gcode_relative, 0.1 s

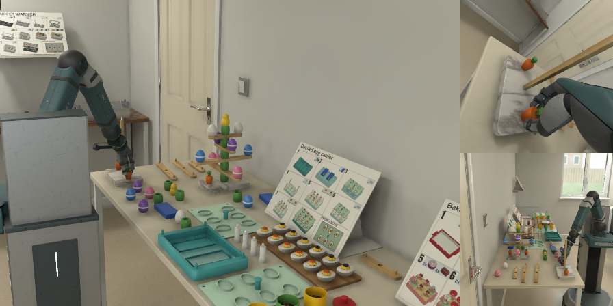R 417 -373 56, -10 -14 -98, 83 -56 0, 25, tips 14 25 124, 22 64 125, 4 66 125. Base. Camera -1670 150 745, 87 -42 -27, -43 -90 3

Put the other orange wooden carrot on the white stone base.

G91 G1 X0.0 Y0.0 Z0.0 A0.0 B0.0 C0.0 S31.5
M100 (thumb) 0.1 -2.6 0.0
M100 (index) 0.1 2.5 0.0
M100 (middle) -0.1 2.3 -0.1
